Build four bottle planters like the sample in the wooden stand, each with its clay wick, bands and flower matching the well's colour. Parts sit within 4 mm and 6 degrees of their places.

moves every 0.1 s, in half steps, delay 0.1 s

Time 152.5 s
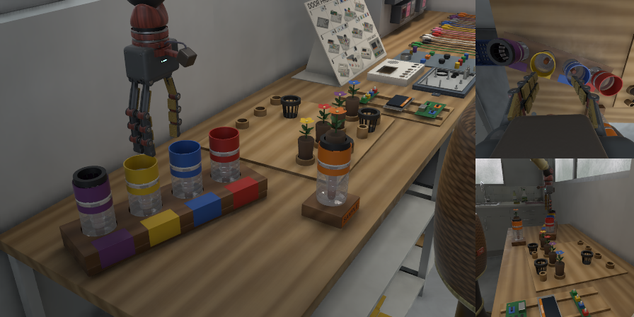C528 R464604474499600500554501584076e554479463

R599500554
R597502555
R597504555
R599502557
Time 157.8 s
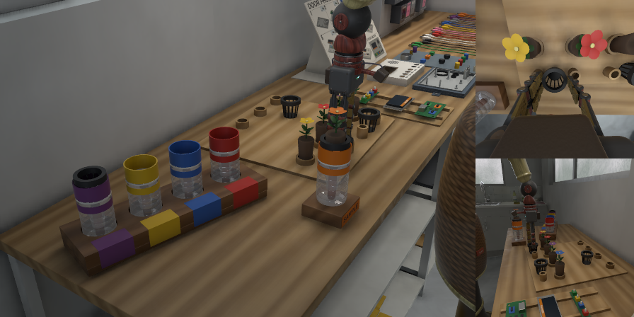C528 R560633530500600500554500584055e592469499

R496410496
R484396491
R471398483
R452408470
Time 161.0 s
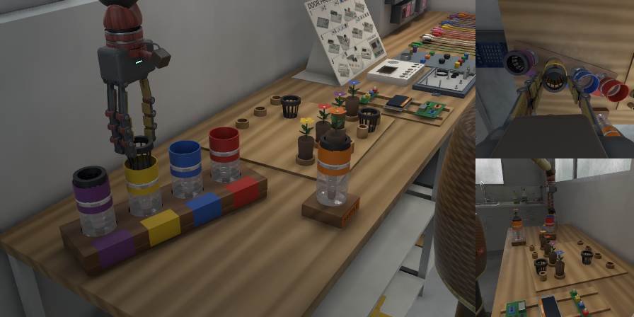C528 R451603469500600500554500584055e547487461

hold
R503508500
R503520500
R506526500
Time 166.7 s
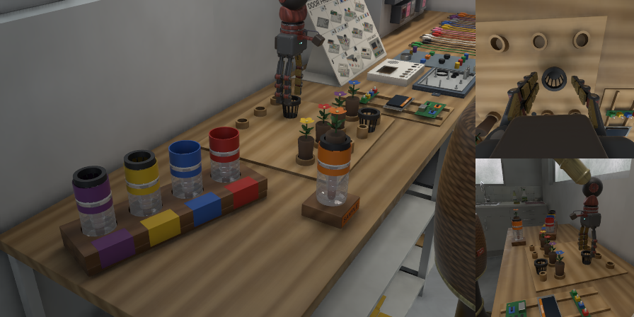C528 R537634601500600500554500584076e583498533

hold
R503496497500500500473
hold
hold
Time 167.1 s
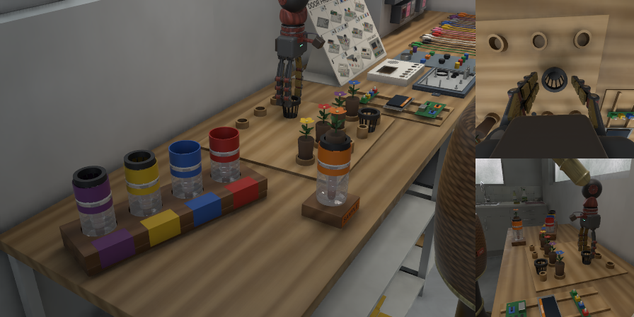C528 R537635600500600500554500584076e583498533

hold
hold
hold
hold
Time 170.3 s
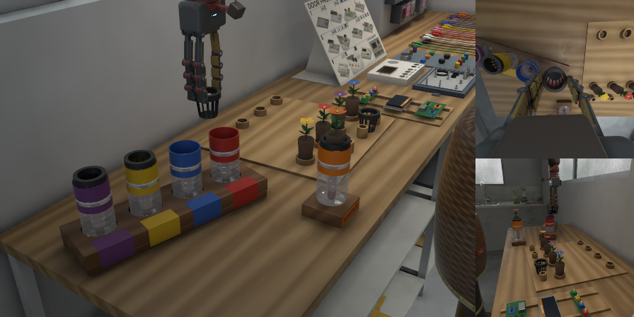C528 R480591500500600501554499584055e567467474

R454506412
R463524428
R478540458
R493544483
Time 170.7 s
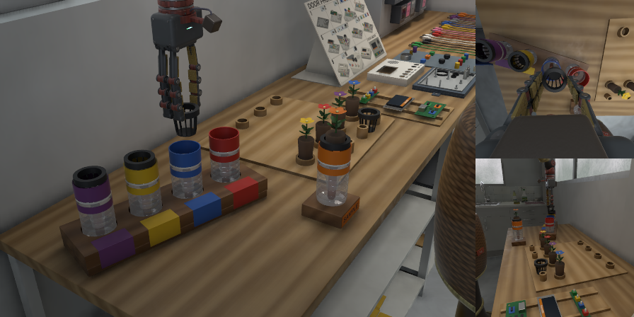C528 R471595485500600501554499584055e561472468

R503540497
R503528500499500501500
R504514499
hold
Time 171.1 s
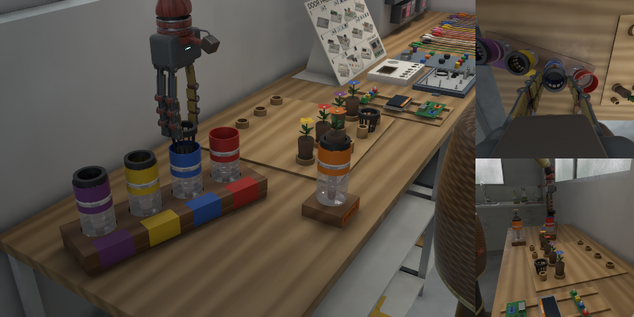C528 R471603484500600500554500584055e558475468

hold
hold
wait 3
Re489502502
hold
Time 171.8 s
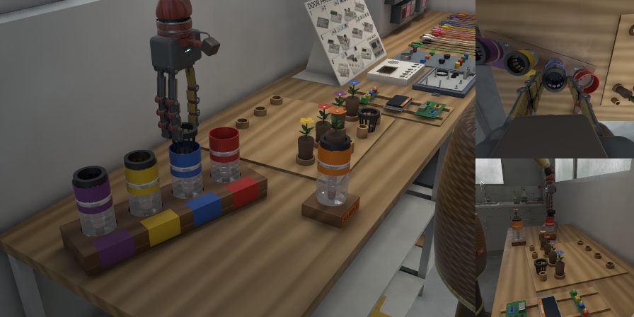C528 R471603484500600500554500584055e558475468

hold
hold
R506506500
R506518500
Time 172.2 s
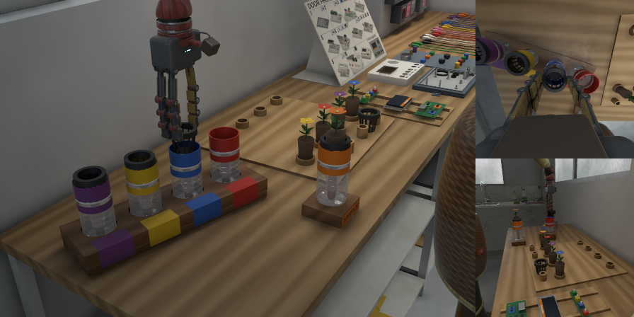C528 R471603484500600500554500584055e558475468

R504526502
R501524501
R501518499
R503512497500500500515
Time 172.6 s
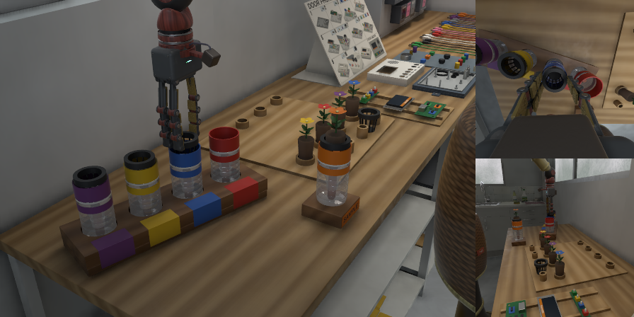C528 R471609485500600500554500584055e556478469

R504504499
hold
hold
hold
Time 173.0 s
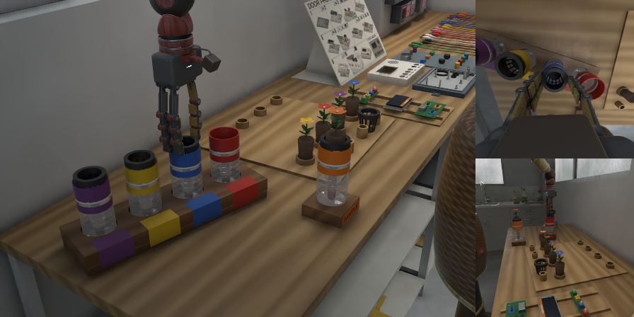C528 R471610485500600500554500584062e556479469

hold
R503492500
R503480500
R507466502
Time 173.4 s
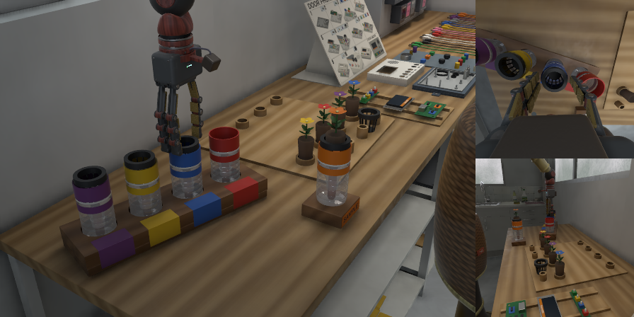C528 R471610485501600500554500584070e556479469

R522464513
R542470529501500501506
R565482549
R581490561
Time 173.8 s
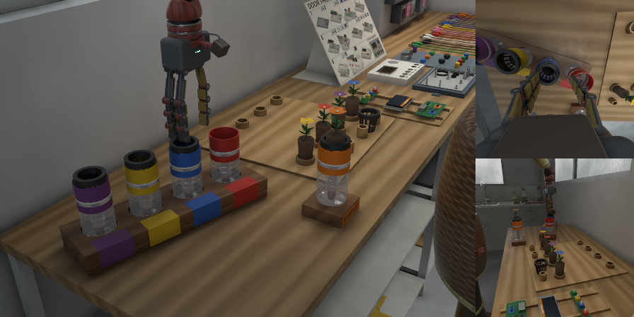C528 R477604489500600501554500584070e560474470

R592500568
R592502568
R592506568
R591506569
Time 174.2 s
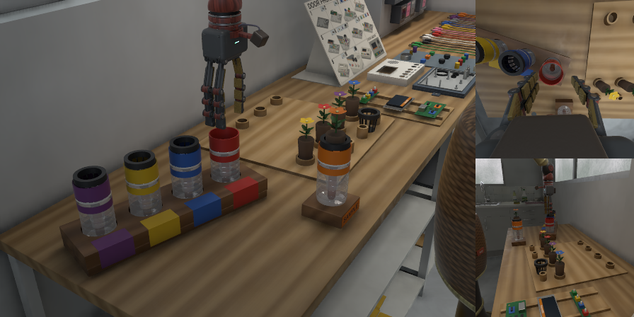C528 R495604503499600500554500584076e570467476

R592508568
R594508569
R594508569
R594508569
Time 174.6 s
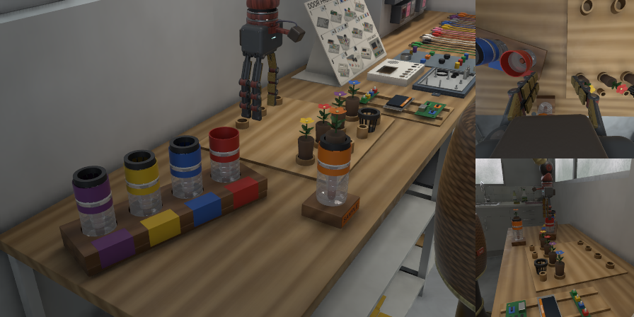C528 R514607517499600500554501584076e580463482

R592506568
R592508568
R591508569
R592508571
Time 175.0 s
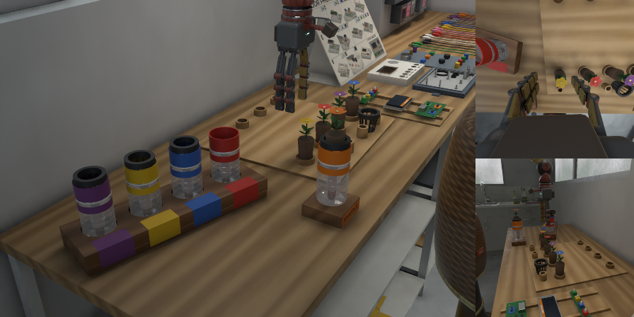C528 R533609531499600500554501584076e589461489

R592506571
R594508569
R592506568
R591508569
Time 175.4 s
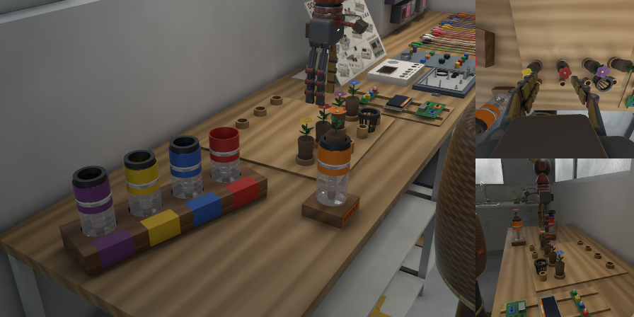C528 R552611546499600499554501584076e597460497

R591508569
R592510571
R591516569
R590524568
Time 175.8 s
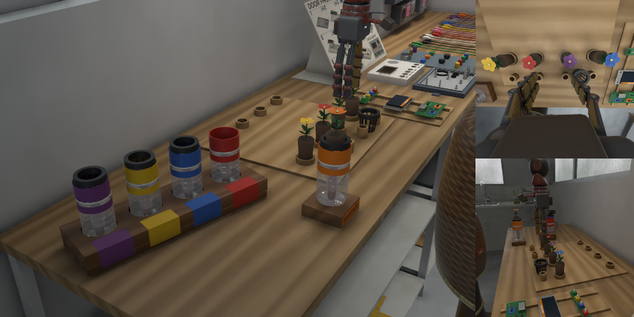C528 R574614562499600499554501584076e607462507

R580540560
R565552549
R539552529
R518538514
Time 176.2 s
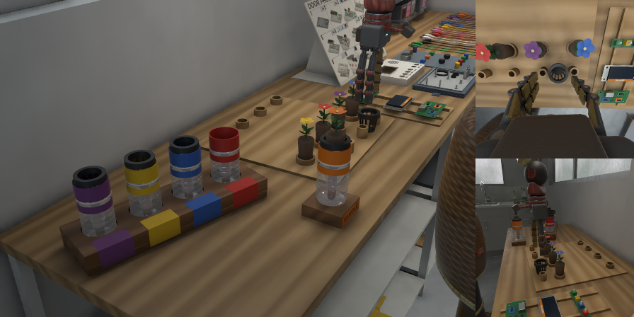C528 R587623572499600499554501584076e611467515

R504520502
hold
R499498499
hold
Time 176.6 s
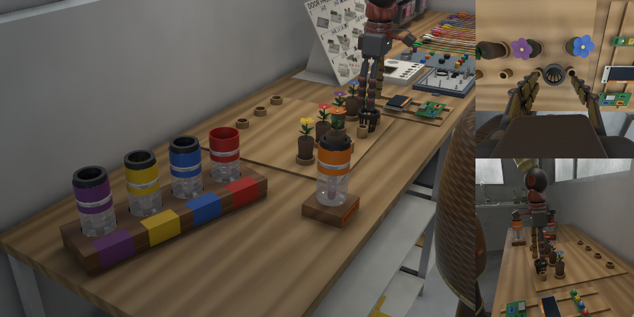C528 R588627573500600500554500584076e611470519

hold
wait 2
R500498497
hold
hold
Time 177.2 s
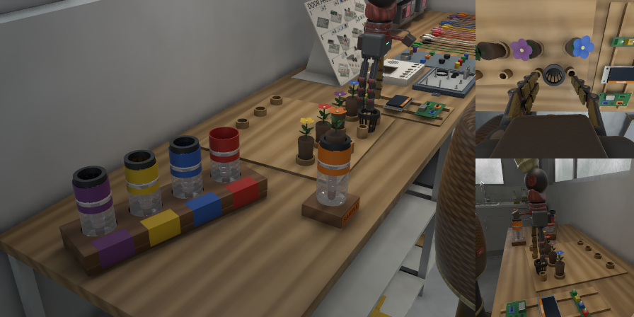C528 R587627573500600500554500584076e610471519

hold
R500512500
R499528499
R500536497
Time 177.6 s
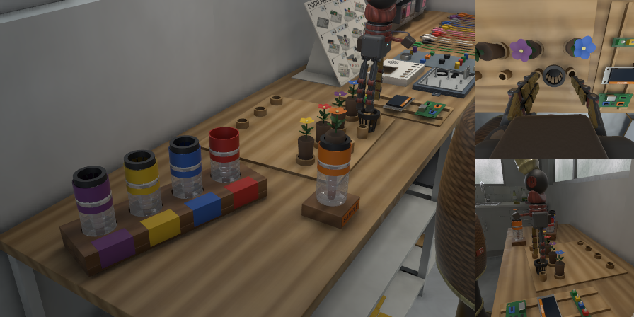C528 R587629573500600500554500584076e610471519

R501530499
R501516499
hold
hold
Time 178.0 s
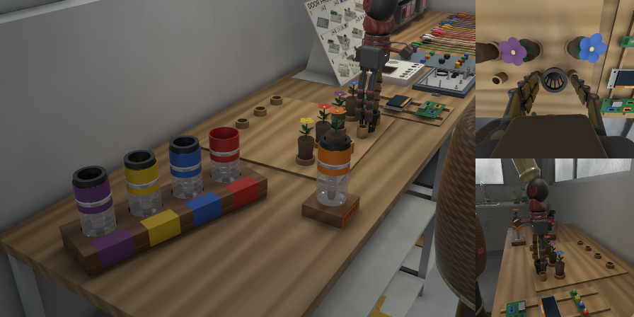C528 R587635573500600500554500584076e608476523

R501496499500500500474
hold
hold
hold
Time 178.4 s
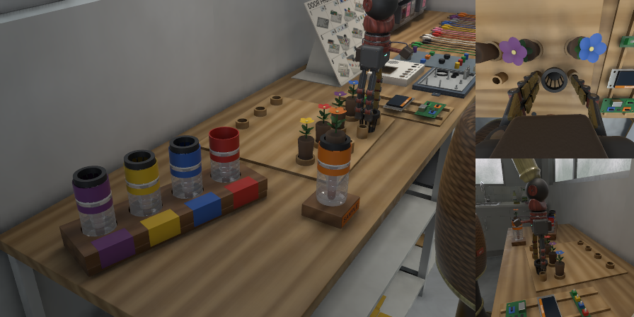C528 R587635573500600500554500584075e608476523

hold
hold
hold
hold
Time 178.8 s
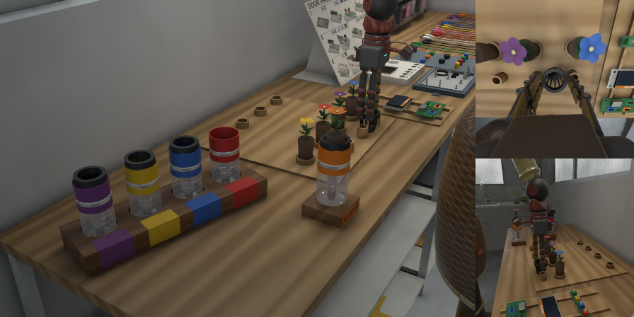C528 R587635573500600500554500584056e608476523

R501494499
R501480499
R500458497
R499428496
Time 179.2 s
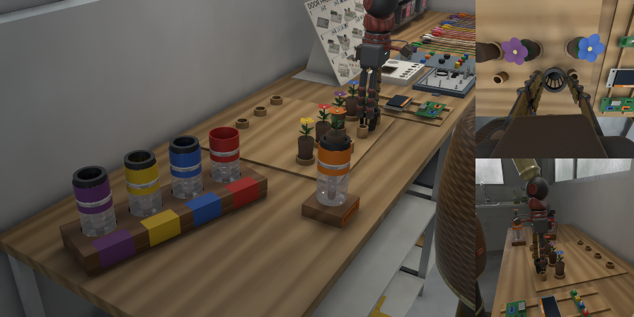C528 R587633573500600500554500584055e609475522

R493406493
R483394483
R468396473
R449408460
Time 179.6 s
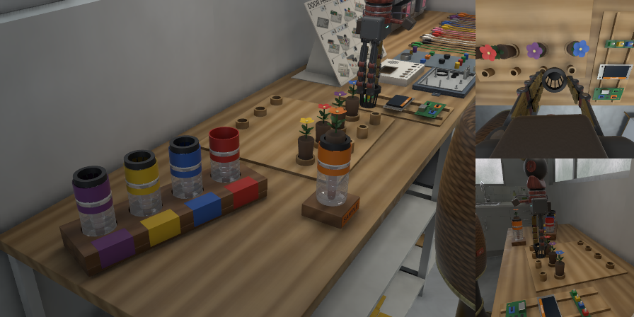C528 R585614571500600501554500584055e612464512

R435426448
R423446437
R416464433
R411478430
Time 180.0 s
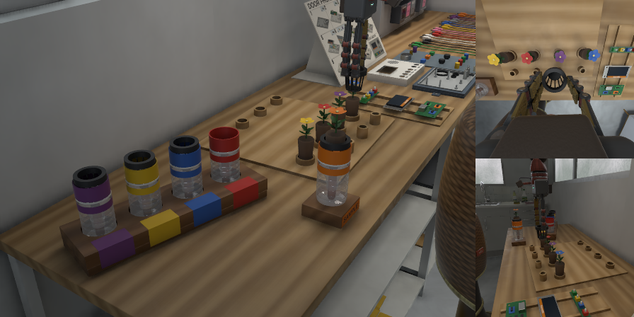C528 R568599558501600501554499584055e609455497

R411486430
R412488428
R412488428
R412490428
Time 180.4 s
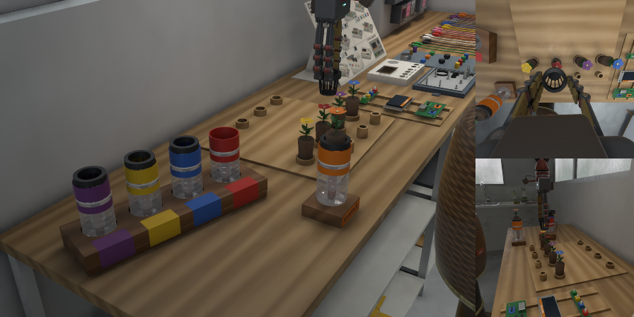C528 R549597544501600501554499584055e602454490

R412490428
R412490428
R411488430
R412490428
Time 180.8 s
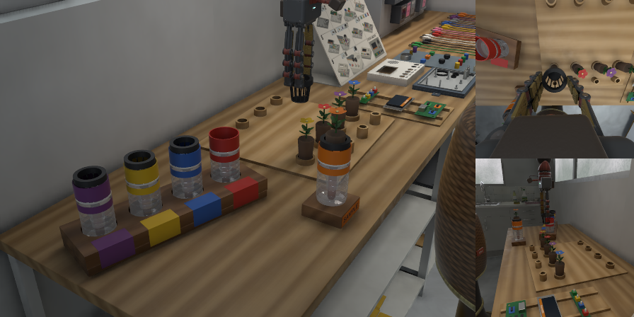C528 R530595529501600501554499584055e594455484

R412490428
R412490428
R413490430
R412492431
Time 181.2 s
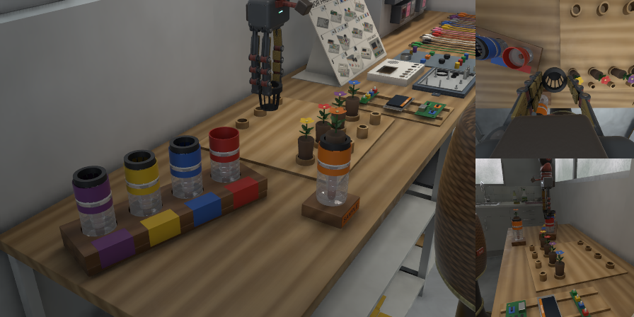C528 R511594515501600501554499584055e585458479

R413494430
R419504436
R431514444
R455524462
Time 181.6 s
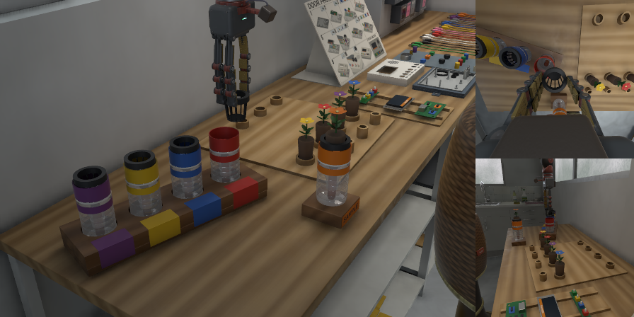C528 R494595502501600501554499584055e574463475

R478530482
R498532494
R503526500
R504514499
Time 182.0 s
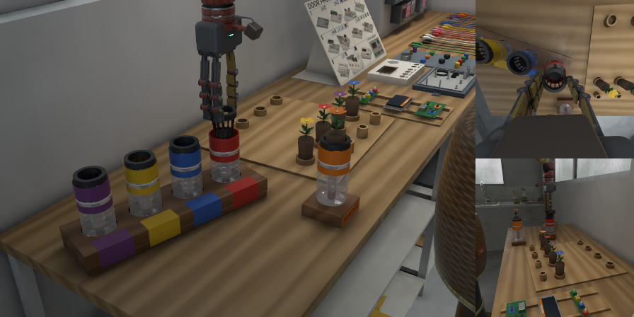C528 R491601499500600500554500584055e571466474

R501504499
hold
hold
hold
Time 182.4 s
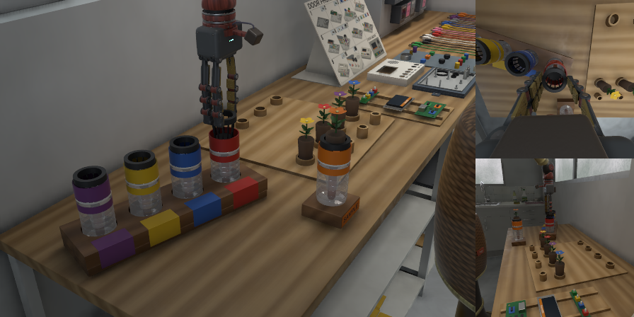C528 R491603499500600500554500584055e570467475

hold
R506496500
R506494500
R506494500
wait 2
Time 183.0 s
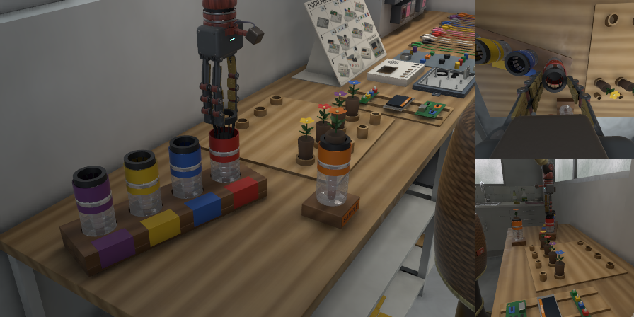C528 R491602499500600500554500584055e570467475

hold
R503510500
R503520500
R503528500
R500524500
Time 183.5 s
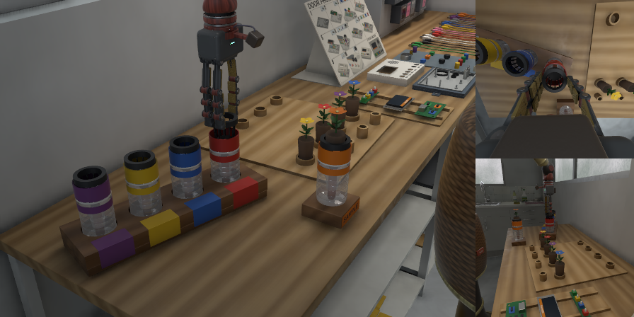C528 R491606500500600500554500584055e568469475

R503520500
R504512499500500500515
R504504499
hold
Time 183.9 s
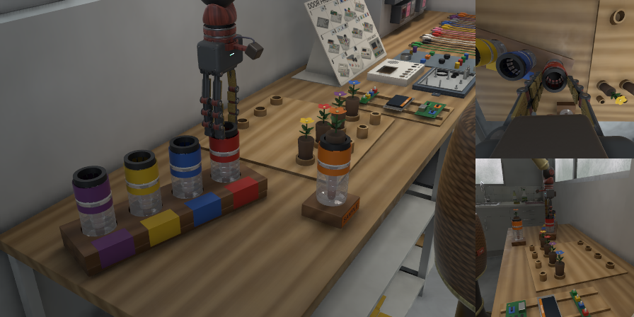C528 R491610500501600500554500584055e567471476

hold
hold
hold
hold
